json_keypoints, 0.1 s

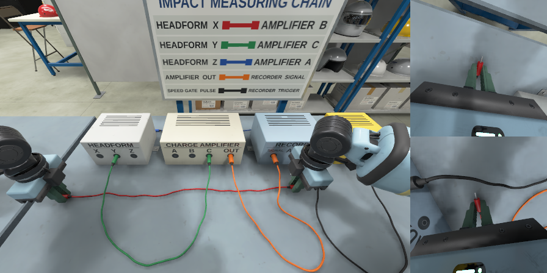R 474 -272 12, 0 1 -100, -100 -4 0, 11. L 442 412 12, 0 0 -100, 100 5 0, 11. Base. Head 0 44. Camera 211 0 468, 73 0 -69, 0 -100 0
{"right": {"points": [473.8, -273.1, 132.1, 489.0, -271.6, 12.0, 458.3, -273.0, 12.1]}, "left": {"points": [442.2, 411.5, 132.0, 457.4, 412.5, 12.0, 426.9, 410.9, 12.0]}, "base": [0.0, 0.0, 0.000], "head": [0.000, 0.759]}

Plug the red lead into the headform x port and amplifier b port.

{"right": {"points": [472.8, -272.1, 141.1, 482.6, -270.7, 21.1, 462.7, -271.9, 21.1]}, "left": {"points": [442.2, 410.5, 140.0, 452.4, 411.2, 20.0, 431.9, 410.3, 20.0]}, "base": [0.2, 0.0, 0.000]}
